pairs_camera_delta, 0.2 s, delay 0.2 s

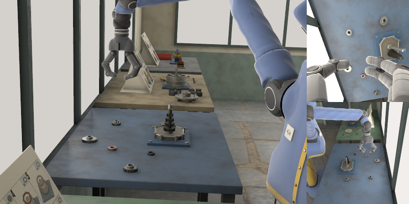R -135 -101 1898, -2 98 21, 95 9 -29, 40, tips 0 -33 158, 15 30 160, -15 30 160. Base. Camera 567, 3 -97 -22

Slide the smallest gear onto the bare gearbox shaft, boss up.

position x=-10 y=+35 z=+58 rotation rx=+0.6 ry=-10.9 rz=-2.5 grip=-1 thumb thumb_x=+0 thumb_y=+2 thumb_z=+0 index index_x=+0 index_y=-1 index_z=+0 middle middle_x=+0 middle_y=-1 middle_z=+0
